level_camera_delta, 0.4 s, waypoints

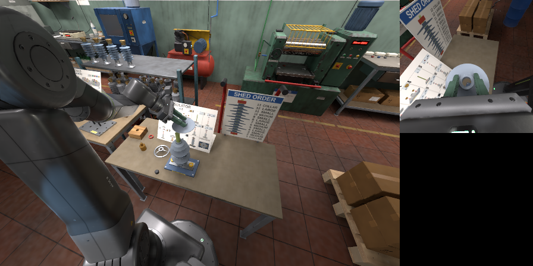R -77 400 478, 71 70 4, 6 0 -100, 35. Base. Head -62 45. Camera 763, 0 71 71, 100 0 0

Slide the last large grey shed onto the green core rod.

R462526490500502500490 B500500500
